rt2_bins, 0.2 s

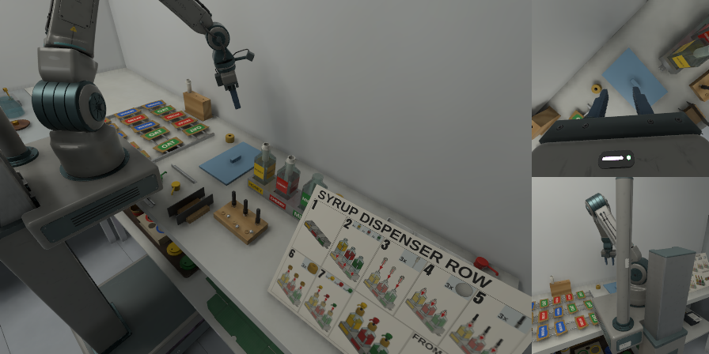R 546 -32 231, 20 -16 -97, -60 -80 1, 44. Base. Camera -74 -706 648, 59 49 -64, 67 -74 6

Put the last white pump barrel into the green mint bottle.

0 136 164 128 129 127 130 153 128 128 128
